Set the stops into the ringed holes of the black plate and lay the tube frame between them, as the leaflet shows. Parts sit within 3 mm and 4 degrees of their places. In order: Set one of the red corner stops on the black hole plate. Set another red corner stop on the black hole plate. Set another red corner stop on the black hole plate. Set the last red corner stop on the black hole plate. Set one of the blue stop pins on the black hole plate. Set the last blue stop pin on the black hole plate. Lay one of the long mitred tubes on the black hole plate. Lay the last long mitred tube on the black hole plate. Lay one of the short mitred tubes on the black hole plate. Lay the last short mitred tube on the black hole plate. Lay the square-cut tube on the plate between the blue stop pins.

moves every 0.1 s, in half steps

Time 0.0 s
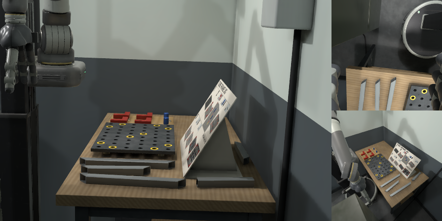C511 R388551592500600500493500600152t500408676i530590678m500590678r470590678e398432677

hold
R500504500
R500516500e500516500
R500530500e498532501
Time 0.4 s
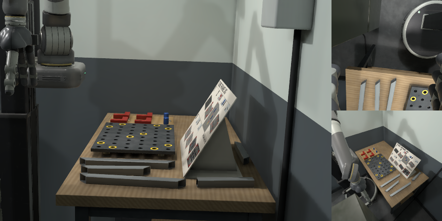C511 R388554592500600500493500600152t500408676i530590678m500590678r470590678e398434677

R500542500e500542500
R500550500e502544496
R500550500e502544496
R500546500e502542499
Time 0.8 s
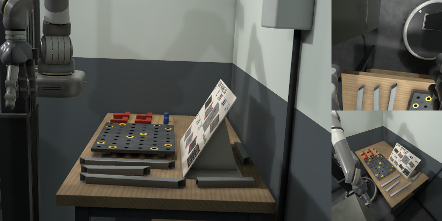C511 R388564592500600500493500600152t500408676i530590678m500590678r470590678e399443676

R500540500e500540500
R501538502e498540501
R500538500e500540503
R500540500e500540500
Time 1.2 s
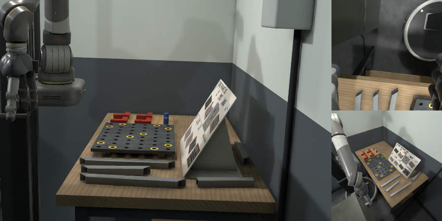C511 R388573592500600500493500600152t500408676i530590678m500590678r470590678e399452676

R500538500e500540500
R500528500e497538507
R500514500e497526507
hold
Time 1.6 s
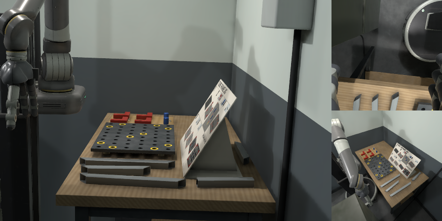C511 R388578592500600500493500600152t500408676i530590678m500590678r470590678e398460677

hold
hold
hold
hold
B500500504
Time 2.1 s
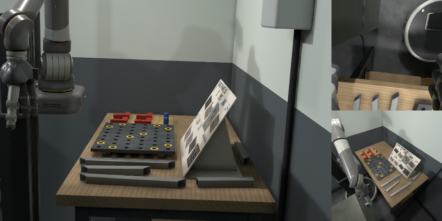C511 R388578592500600500493500600152t500408676i530590678m500590678r470590678e398460677

B500500515
B500500529
R501500502 B500500542
R503500500 B500500552
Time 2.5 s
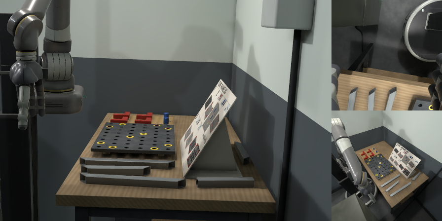C511 R397578594500600500485500599152t500408676i530590678m500590678r470590678e401460679

B500500561
B500500568
R501500502 B500500572
B500500574
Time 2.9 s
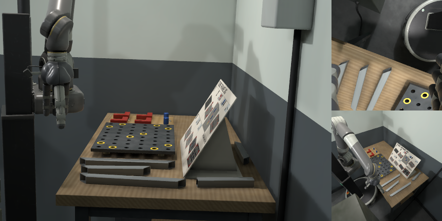C511 R420578601500600500465500594152t500408676i530590678m500590678r470590678e406460685

B500500573
B500500569
B500500563
B500500555
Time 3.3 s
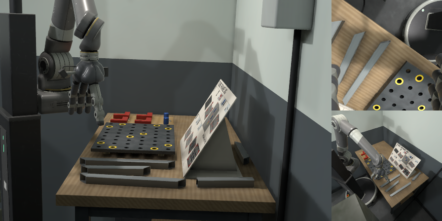C511 R442578613500600500446500584152t500408676i530590678m500590678r470590678e411460693

B500500544
R499500498 B500500532
B500500519
R497500500 B498500507
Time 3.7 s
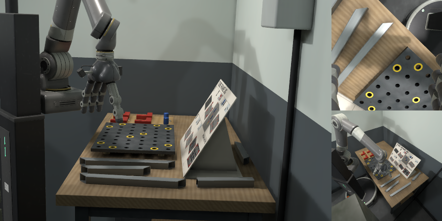C511 R452578620500600500438500578152t500408676i530590678m500590678r470590678e412460696

R497500500 B490500500
B476500498
B462500498
B451500499
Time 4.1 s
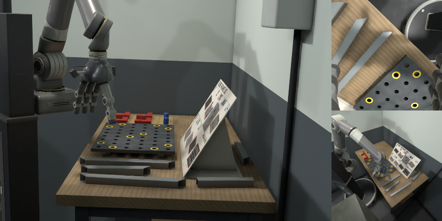C511 R444578614500600500438500578152t500408676i530590678m500590678r470590678e404460690

B445500499
B444500499
B447500498
B454500499
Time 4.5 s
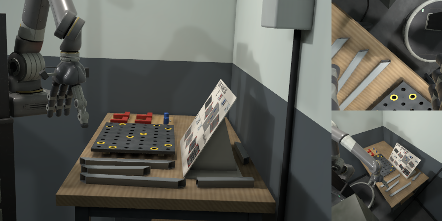C511 R425578599500600500438500578152t500408676i530590678m500590678r470590678e386460675

B465500499
B479500499
hold
hold
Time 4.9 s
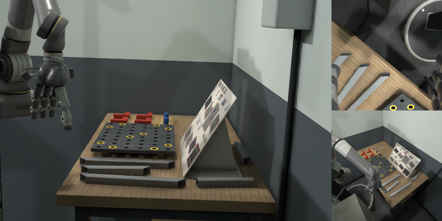C511 R416578592500600500438500579152t500408676i530590678m500590678r470590678e377460669

hold
hold
R507502520500498500500t500502500i500498500m500498500r500498500
R519504545500494500500t500511500i500489500m500489500r500489500
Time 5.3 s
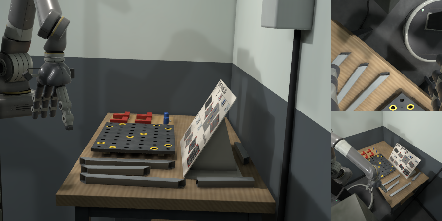C511 R417579594500600500438500578152t500408676i530590678m500590678r470590678e377460670

R529506570500486500500t500512500i500488500m500488500r500488500
R535510588500474500500t500510499i500489499m500489499r500489499
R539510597501460502500t500508499i500490499m500490499r500490499
R540510602501452502500t500507500i500489500m500489500r500489500
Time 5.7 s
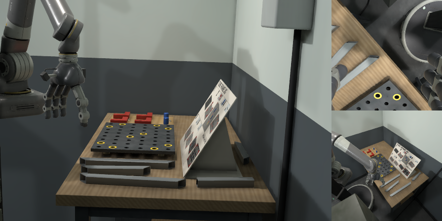C511 R425580612500600500424500565130t500421676i530574678m500574678r470574678e373457677

R541512601501448502500t500506500i500488500m500488500r500488500
R541510601501448502500t500507500i500488500m500488500r500488500
R541510601503448500500t500508499i500488500m500488500r500488500
R540510602503448500500t500508499i500488500m500488500r500488500
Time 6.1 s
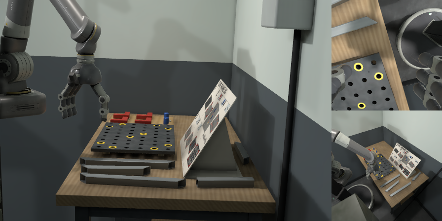C511 R434583635499600500404499529107t500429676i530560678m500560678r470560678e370456682

R539512600501448502500t500509499i500488500m500488500r500488500
R540512599501448502500t500510500i500488500m500488500r500488500
R541510601503448500500t500511500i500488500m500488500r500488500
R541510601502448499500t500511500i500488500m500488500r500488500
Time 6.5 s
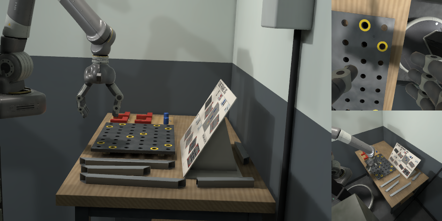C511 R443585657497600499401497489082t500440676i530545678m500545678r470545678e371456686

R541512601500448500500t500511500i500488500m500488500r500488500
R541512601501448502500t500511500i500488500m500488500r500488500
R541510601501448502500t500512500i500495500m500495500r500495500
R539510600500448500500t500512500i500495500m500495500r500495500
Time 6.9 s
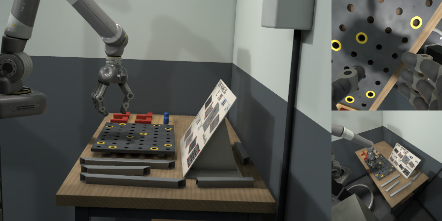C511 R452588679496600498413496451057t500452676i530532678m500532678r470532678e377457689

R541510601502448499500t500512500e534510510
R541512601502448499500t500512500e539512510
R540510599500448500500t500503500i500497500m500497500r500497500
R540510602500448500500t500511497i500493498m500493498r500493498
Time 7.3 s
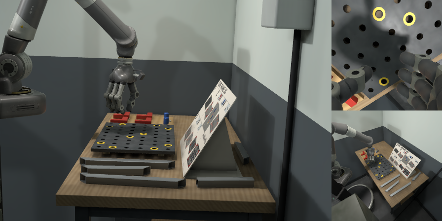C511 R461590701497600496440495420042t500464676i530529678m500529678r470529678e386460693

R540510602500448500500t500502500i500499500m500499500r500499500
R540510599500448500500t500510498i500497499m500497499r500497499
R541510601502450499500t500500501i500504501m500504501r500504501
R541512601502454499500
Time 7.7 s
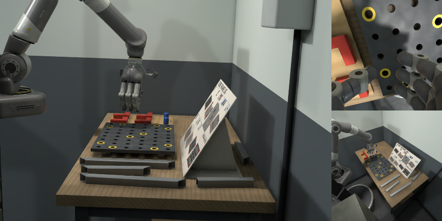C511 R470593724498600495476495403032t500471675i530526677m500526677r470526677e397465699

R540516594500464500500e551532528
R533522585500478500500e548534527
R524528559502490499500
R513528532
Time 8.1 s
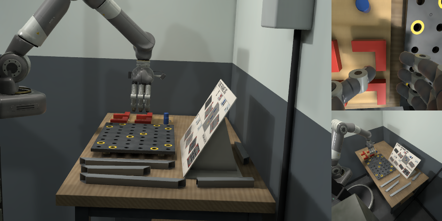C511 R477598742499600494495494400037t500469676i530529678m500529678r470529678e407472705

R505516511
hold
hold
hold
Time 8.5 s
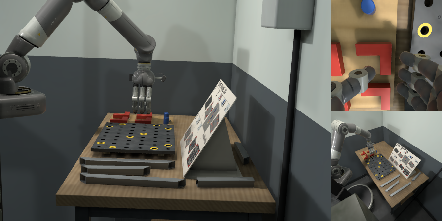C511 R478600744499600495495495400037t500469676i530529678m500529678r470529678e409474706

hold
R499516498500496500500
R496532498499494498500
R497546500499494498500
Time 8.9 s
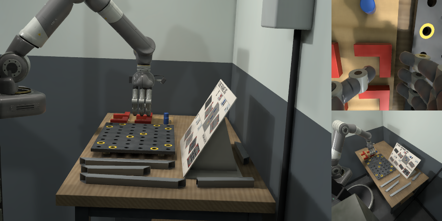C511 R478603743500600494497494400037t500469676i530529678m500529678r470529678e410475707

R499548498t500503500i500497500m500497500r500497500
R500540497502498499500t500506498i500497499m500497499r500497499
R500526500t500502500i500497500m500497500r500497500
R498512501t500504500i500496500m500496500r500496500
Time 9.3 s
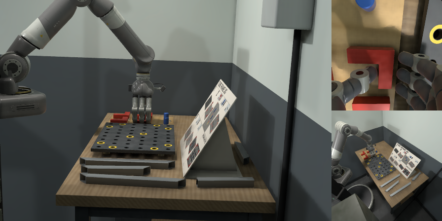C511 R478612743500600495499495400031t500472675i530527678m500527678r470527678e413478708

R500506500t500502501
Rt500503501i500496500m500496500r500496500
R500502500t500504500i500496500m500496500r500496500
Rt500504500i500496500m500496500r500496500
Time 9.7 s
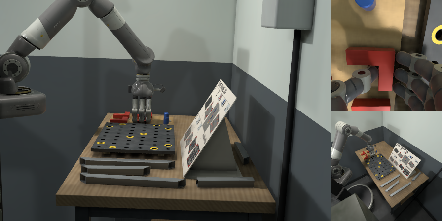C511 R478613743501600495499495400025t500475676i530523678m500523678r470523678e414478708

Rt500501500i500499500m500499500r500499500
Rt500510497i500496499m500496499r500496499
Rt500520492i500491497m500491497r500491497
R499496498t500526488i500487495m500487495r500487495
R499482498t500523489
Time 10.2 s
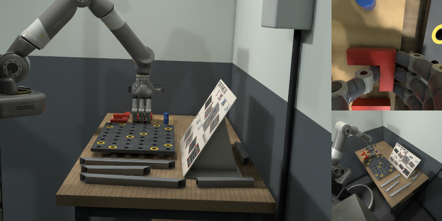C511 R477612743500600495499495400019t500478675i530521678m500521678r470521678e414478708

R500462497t500523490i500486495m500486495r500486495
R498440490
R492428479500504500500
R484436453500516500500e458464468
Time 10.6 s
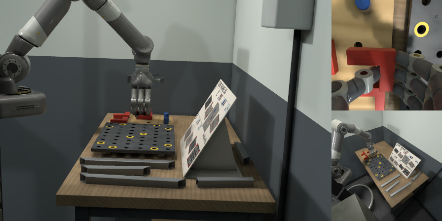C511 R476599740501600495496495400019t500478675i530521678m500521678r470521677e407472706

R475456427500528500500
R472478407498540501500
R467492401500548503500
R466498399501550502500
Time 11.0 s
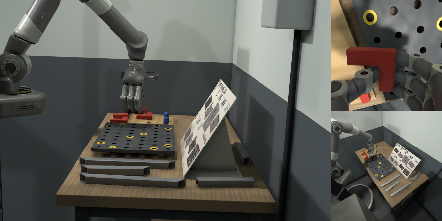C511 R470595719498600495465495406019t500478675i530521678m500521678r470521677e398465698

R468498398500550500500
R466498399498550501500
R466498399498550501500
R466500399500550500500
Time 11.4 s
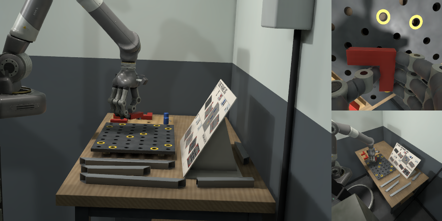C511 R462595697497600496432495427019t500478675i530521678m500521678r470521677e390462693

R468498398500550500500
R468498398498550501500
R466498399498550501500
R466500399500550500500e485496472
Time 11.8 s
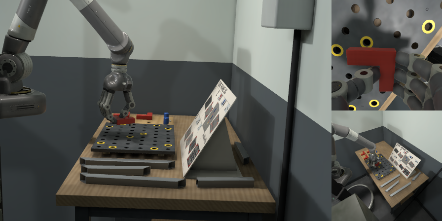C511 R455595674495600498409495458019t500478675i530521678m500521678r470521677e386460688

R466500399500550500500
R466498399498550501500
R465502402498546501500
R468514410498536501500
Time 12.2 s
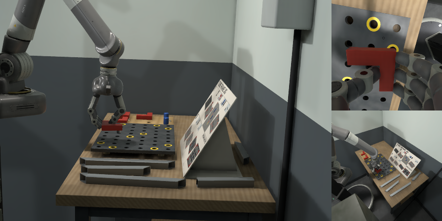C511 R447596652495600500400495493019t500478675i530521678m500521678r470521677e384459683

R476528424498522501500
R487534453500510500500
R495532482
R498518497497500500500
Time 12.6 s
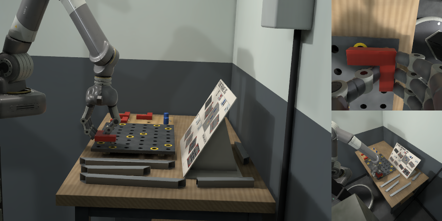C511 R444603644494600501400494501019t500478675i530521678m500521678r470521677e389462678

hold
hold
hold
R503504500497500500500
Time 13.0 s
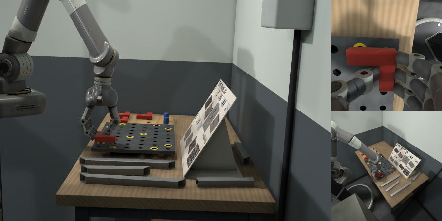C511 R444603644495600500400495501019t500478675i530521678m500521678r470521677e389462678

R503510500497502500500
R501512502497502500500
R500512500
R500512500
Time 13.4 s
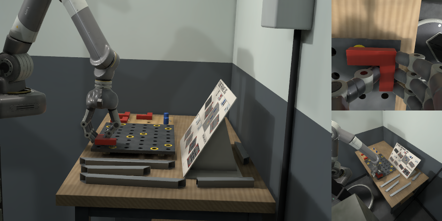C511 R445606644495600498400495502019t500478675i530521678m500521678r470521677e391463678

R500512500
R500510500
R500506500
hold
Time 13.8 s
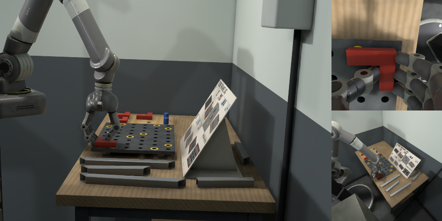C511 R445608644495600498400495502019t500478675i530521678m500521678r470521677e393464678

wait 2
Rt500511496i500493498m500493498r500493498
Rt500501500i500499500m500499500r500499500
R500496500t500499500i500502500m500502500r500501500
R500494500t500498500i500503500m500503500r500503500
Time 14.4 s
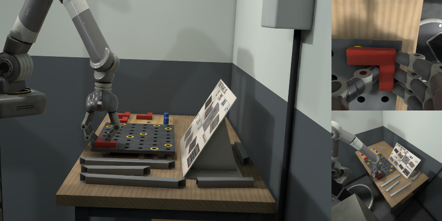C511 R445608644495600498400495502022t500476676i530522678m500522678r470522678e393464678

R500480500t500497500i500504500m500504500r500504500
R501464502t500494500i500506500m500506500r500507500
R500452510t500493500
R500452524501498502500t500495500i500504500m500504500
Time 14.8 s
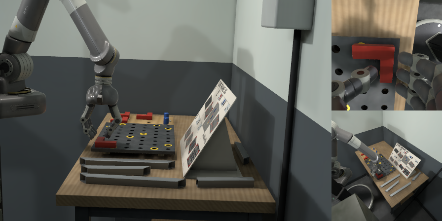C511 R445601645495600498400495502033t500471676i530527678m500527678r470528678e388461680

R503462557501490502500
R506476589500478500500
R505490604500462500500t500499500
R504498610501448502500
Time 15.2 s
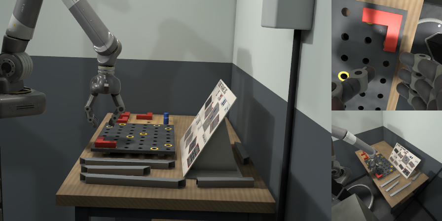C511 R446595662496600497401495484037t500469676i530529678m500529678r470529678e380458686

R507500610501444502500
R507500610501444502500
R507500610503444500500
R505500609503444500500e499500513
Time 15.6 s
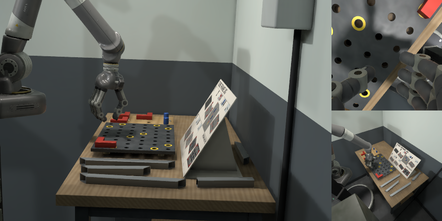C511 R447595686496600496417494444038t500468676i530529678m500529678r470529678e378457691

R505500609501444502500
R505500609500444500500
R507500610503444500500
R507500610503444500500
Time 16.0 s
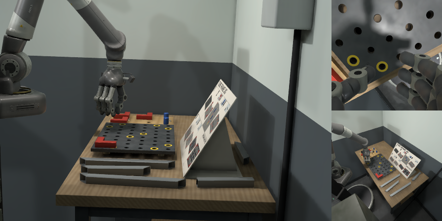C511 R448595710498600494449494414038t500468676i530529678m500529678r470530678e380458695

R505500609503444500500
R505502609503446500500
R506506606503454500500
R506512596500464500500
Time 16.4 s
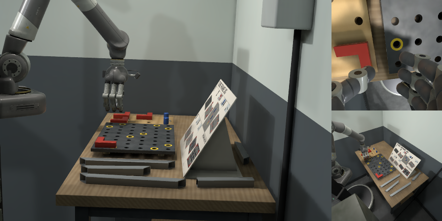C511 R450596734499600495487495401038t500468676i530529678m500529678r470530678e386461701

R503520567500480500500
R501524536502494499500
R501514512
R501504502
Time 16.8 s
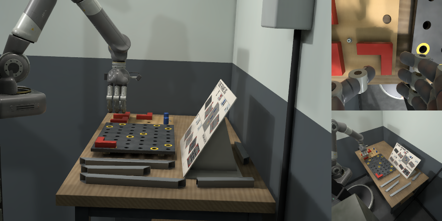C511 R450600744500600494496494400038t500468676i530529678m500529678r470529678e391463706

hold
hold
R499516496501498502500e513506494
R498532494501496502500e524510496
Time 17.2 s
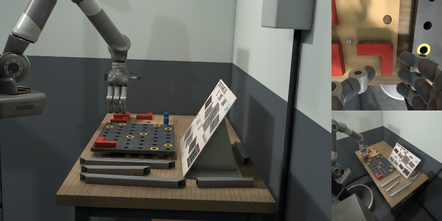C511 R450601744500600495497495400038t500468676i530529678m500529678r470529678e393464705

R501544494500496500500
R502546499502496499500t500503500i500497500m500497500r500497500
R500538500t500506498i500497499m500497499r500497499
R500526497t500503500i500497500m500497500r500497500
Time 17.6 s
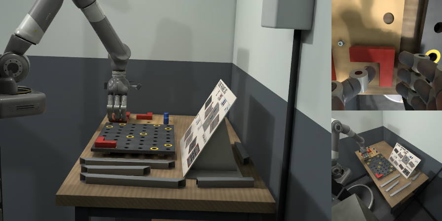C511 R450610744499600495499495400034t500470675i530527678m500528678r470528678e399467707

R499514498t500504500i500496500m500496500r500496500
Rt500503501
R500502500t500504500i500496500m500496500r500496500
R500502500t500504500i500496500m500496500r500496500
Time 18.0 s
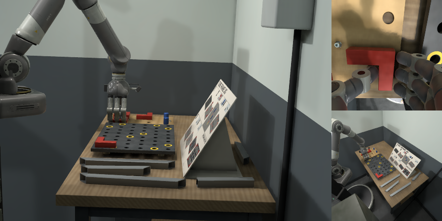C511 R450612743500600496499495400026t500474676i530524678m500524678r470524678e400468707

Rt500499500i500496500m500496500r500496500
Ri500496500m500496500r500496500
Rt500510497i500496499m500496499r500496499
Rt500521492i500492497m500492497r500492497
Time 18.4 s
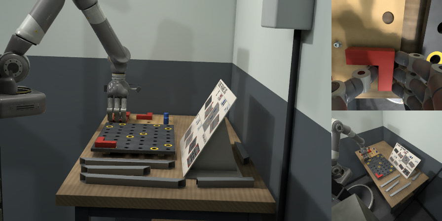C511 R450613743500600495499495400022t500474676i530520678m500520678r470520678e400468707

R500498500t500529487i500488495m500489495r500489495
R500482500t500526488m500488495
R502462499t500525489i500486495m500487495r500487495
R508442497500498500500
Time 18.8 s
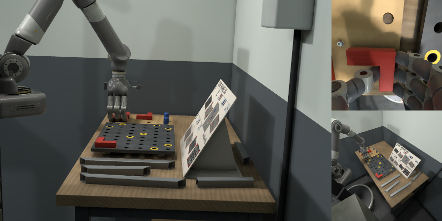C511 R450609743500600495499495400019t500478675i530520678m500520677r470520677e397466706

R520430491500492500500t500525489m500486495r500486496
R544438479500470500500
R566456468498448501500
R581478462498434501500
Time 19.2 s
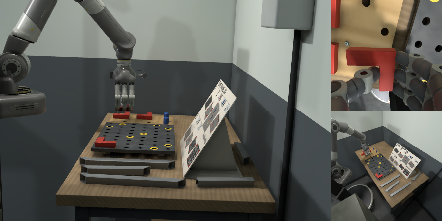C511 R459596739501600495521495402019t500478675i530520678m500520677r470520678e394464702

R586492459500428500500e546522468
R588498458500426500500
R587498456500426500500
R586498459500426497500
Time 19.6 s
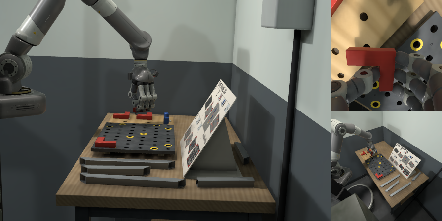C511 R479595730502600496570495429019t500478675i530520678m500520677r470520678e405470695

R586498459500426497500t500524490m500487496r500487496
R588500458500426497500
R584504460500428500500
R578514462500440500500e551548462
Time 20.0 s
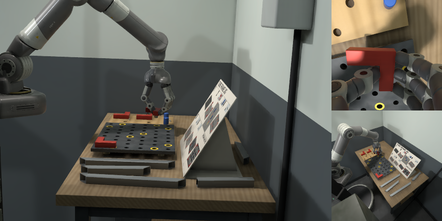C511 R498596721504600498597495478019t500478675i530520678m500520678r470520678e416478688

R567526467502454499500t500523490i500487495
R541534478500474497500
R517532493t500522491m500488496r500488496
R503518500i500488496
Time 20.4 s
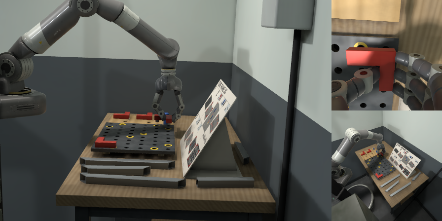C511 R508602716505600500600495500019t500478675i530520678m500520678r470520678e424486683

hold
hold
hold
hold
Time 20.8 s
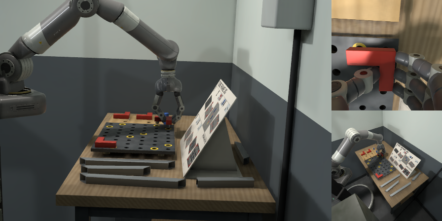C511 R508603716505600500600495499019t500478675i530520678m500520678r470520678e424486683

hold
R498502501503500500500
R497504502504500499500
R497504500
R497504500t500521492
